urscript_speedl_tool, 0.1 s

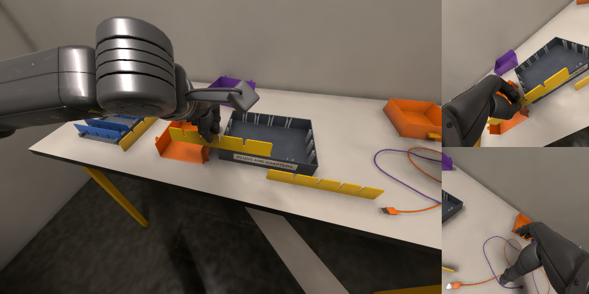R 432 191 209, 3 100 9, 35 -9 93, 96, tips 15 -12 123, 21 106 124, 4 106 125, -13 107 122, -28 104 102. L -32 249 278, 3 99 9, -28 10 -95, 0, tips 15 -41 123, 22 -53 125, 6 -52 125, -10 -40 61, -20 -38 54. Base. Camera 363, -2 72 70, 100 3 0

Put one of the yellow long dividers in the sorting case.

speedl(in_tool([0.000, 0.000, 0.000, 0.00, 0.00, 0.00]), a=5) # right
rq_move(0) # right
set_thumb([0.000, 0.000, 0.000]) # right
set_index([0.000, 0.000, 0.000]) # right
set_middle([0.000, 0.000, 0.000]) # right
set_ring([0.000, 0.000, 0.000]) # right
set_little([0.000, 0.000, 0.000]) # right
speedl(in_tool([0.199, -0.128, 0.025, 0.00, 0.00, 0.00]), a=5) # left
rq_move(255) # left
set_thumb([0.000, 0.000, 0.000]) # left
set_index([0.000, 0.000, 0.000]) # left
set_middle([0.000, 0.000, 0.000]) # left
set_ring([0.000, 0.000, 0.000]) # left
set_little([0.000, 0.000, 0.000]) # left
set_base([0.000, 0.000, 0.00])
